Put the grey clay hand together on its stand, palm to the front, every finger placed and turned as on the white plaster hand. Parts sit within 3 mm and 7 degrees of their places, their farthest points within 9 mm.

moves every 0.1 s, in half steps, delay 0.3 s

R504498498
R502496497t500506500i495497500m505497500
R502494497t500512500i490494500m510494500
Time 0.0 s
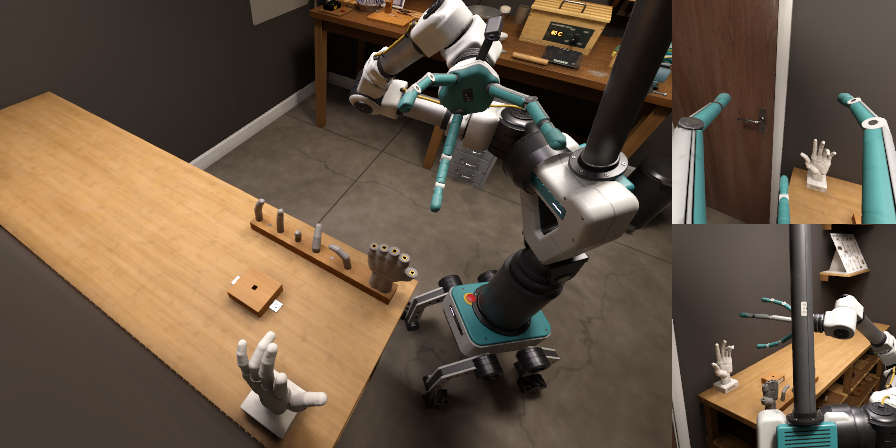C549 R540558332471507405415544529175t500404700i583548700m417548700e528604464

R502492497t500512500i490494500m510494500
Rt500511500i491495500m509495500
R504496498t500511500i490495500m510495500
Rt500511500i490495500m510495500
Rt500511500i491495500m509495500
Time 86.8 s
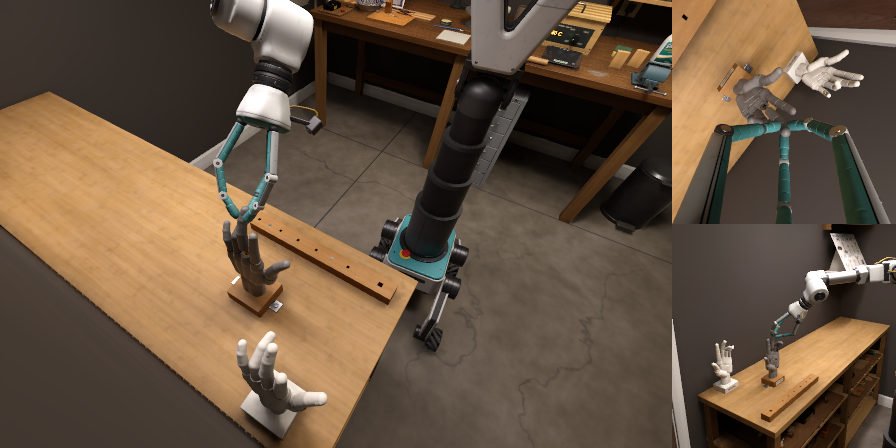C549 R463598342477575438472434430010t500489699i510505699m491506699e454525470

R503506502498502499500
R503506502498502499500
R503506502
R503506502
hold
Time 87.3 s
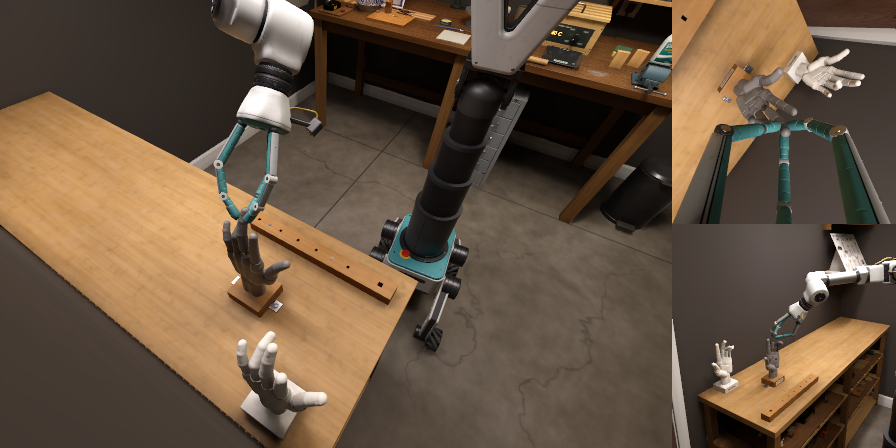C549 R463599342477575438471434431010t500489699i510505699m491506699e454525470

hold
hold
hold
R503504500
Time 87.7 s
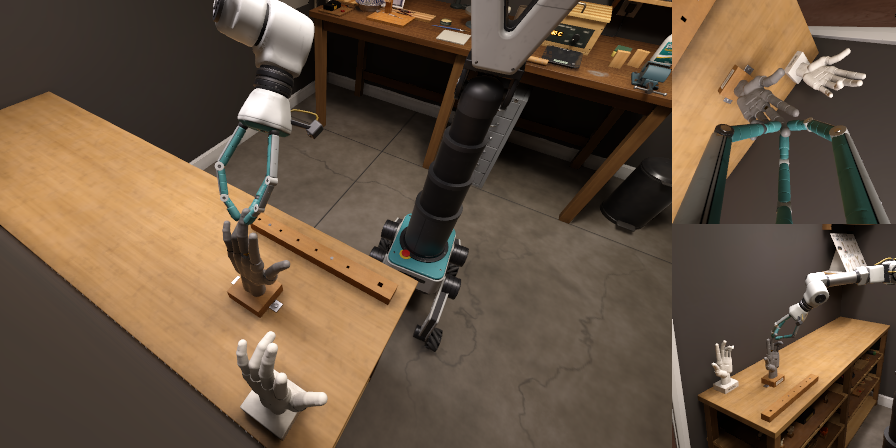C549 R463599342477575438470433431010t500489699i510506699m491506699e454526470

R503508500
R503512500
R502514501502502501500
R503516502
R503518502
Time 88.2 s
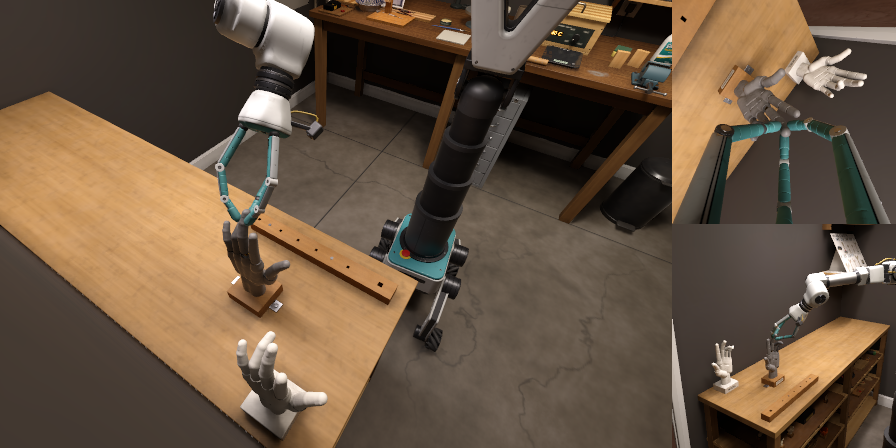C549 R463600342477575438470433432010t500489699i510506699m491506699e454526470

R503518500
R503518500
R503516500
R502520501
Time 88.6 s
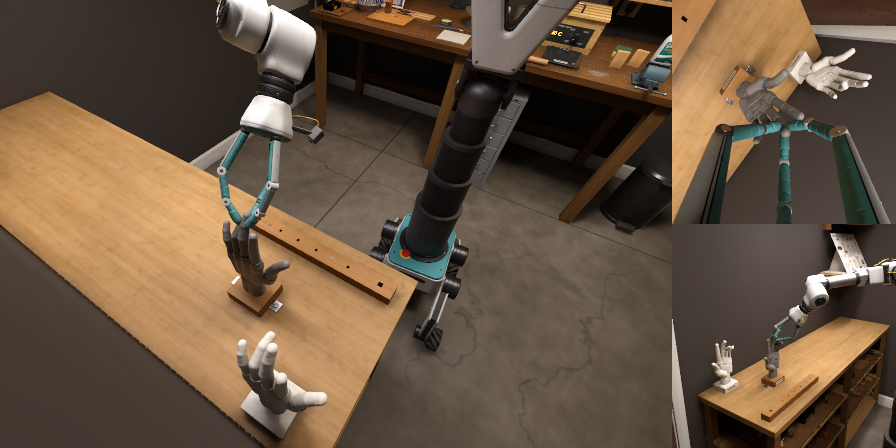C549 R464602342476575438470434431010t500489699i510506699m491506699e454527469

R501498498500500500500t501512496m520487491
R500496500503500500500
hold
R503500500
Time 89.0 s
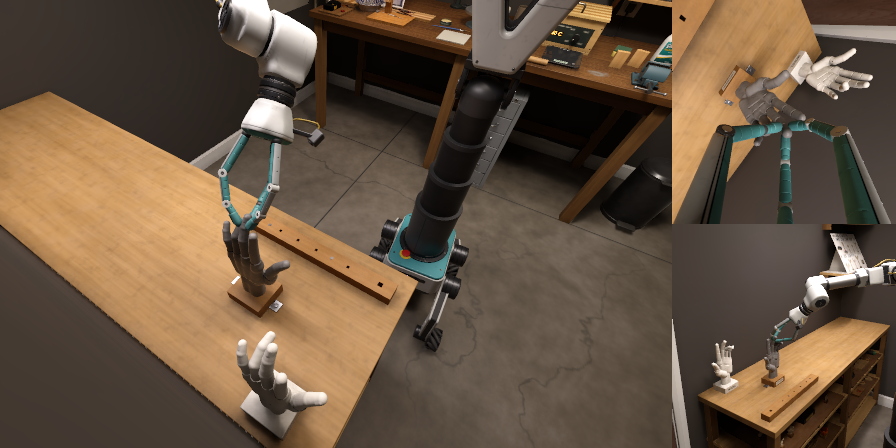C549 R464603342476574437470433432010t500491698i510508700m491508699e454527469

hold
hold
R504500501t501511496i481487491m517490492
R503498502t500504498i492494497m507496497
Rt500499500i501500500m499500500
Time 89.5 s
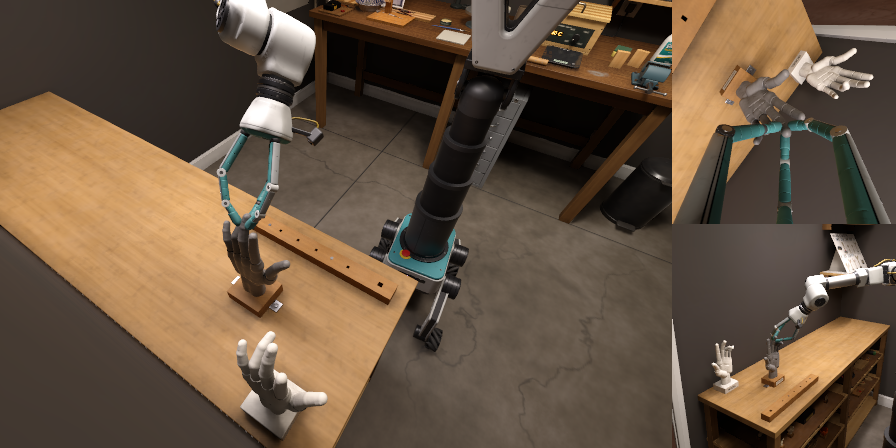C549 R463603342476575438470434431010t500490699i510507700m491507699e454527469

Rt500499500i501501500
Rt500499500i501501500m499501500
R504498501t500498500i501501500m498501500
Rt500495500i503501500m496502500
Rt500493501i505502500m494502500
hold
Rt500498501i501500500m498500500
R505492503t500494500i504502499m495502500
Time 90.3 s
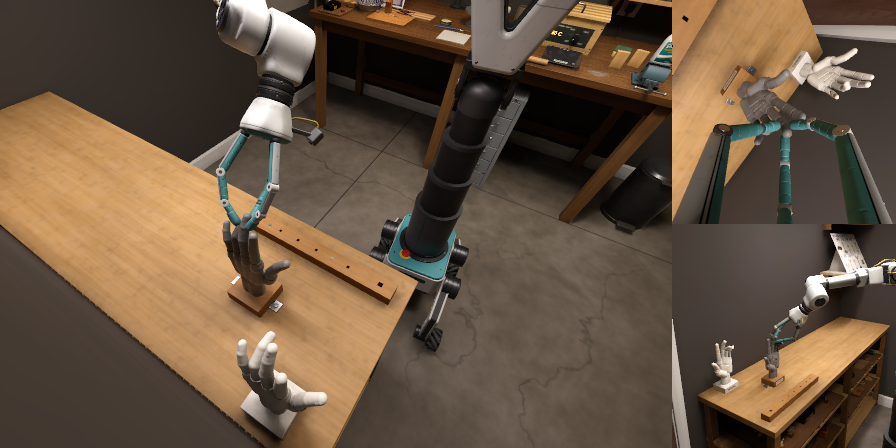C549 R463603342476575438470434431019t500485699i514509700m487509699e454527469

R507486507t500489500i509505500m491505500
R511472515t500484500i514508500m486508500
R517460524t500483500i515509500m485509500
R521448532i511506500m489506500
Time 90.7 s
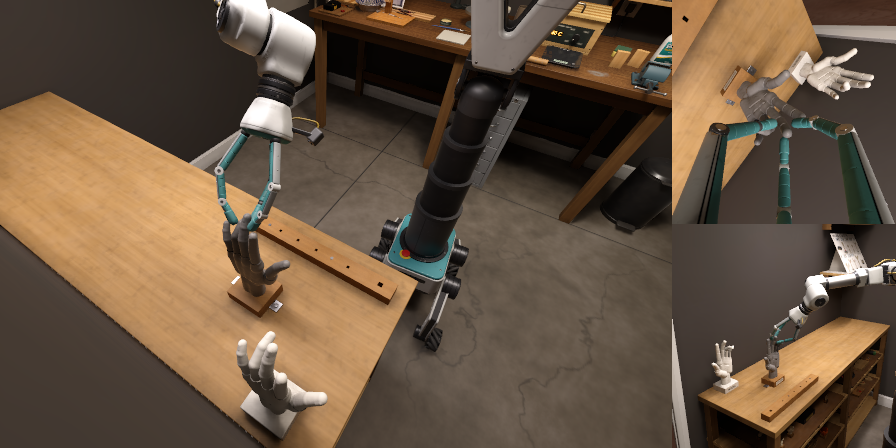C549 R464603343476575438470434431027t500480700i517510700m483510699e454527469

R525442537
R525438540
R526438543
R523442541
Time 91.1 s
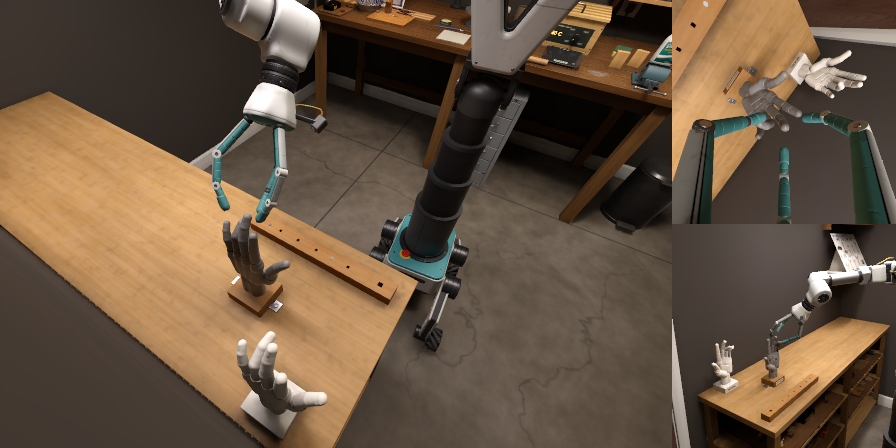C549 R466596347476575438470434431068t500460700i535520700m465520700e455524475

R520448537
R516460526
R512474518
R509486509
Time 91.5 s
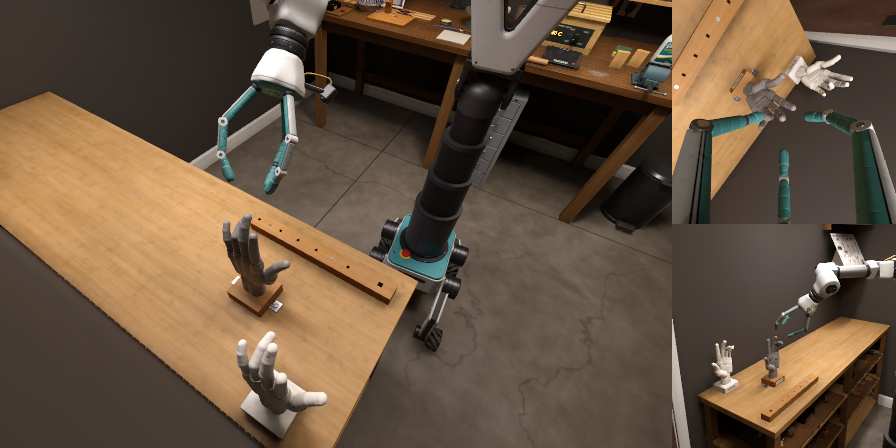C549 R469586354476575438470434431070t500459700i536521700m464520699e456521481

hold
hold
hold
hold
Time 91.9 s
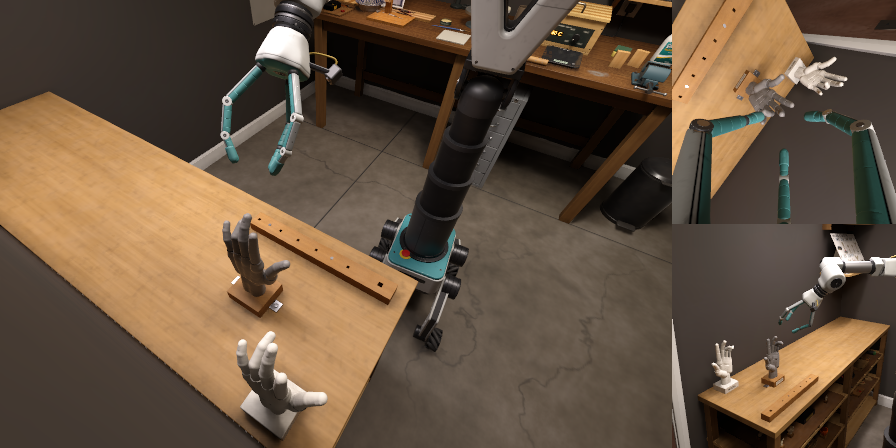C549 R471582357476575438470434431070t500459700i536521700m464520699e456520483

hold
hold
hold
hold
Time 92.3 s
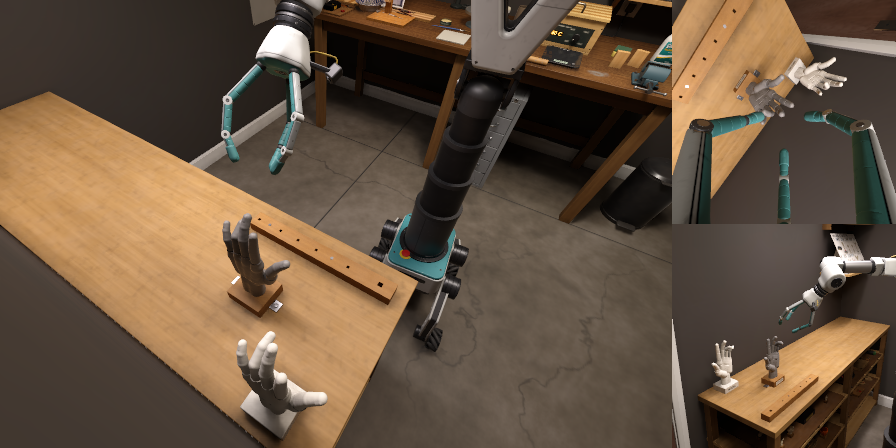C549 R471582357476575438470434431070t500459700i536521700m464520699e456520483

hold
hold
hold
hold
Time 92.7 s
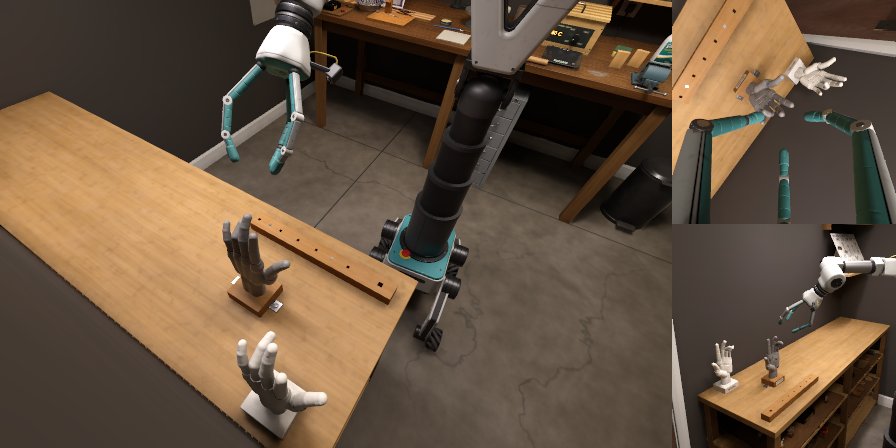C549 R471582357476575438470434431070t500459700i536521700m464520699e456520483

done
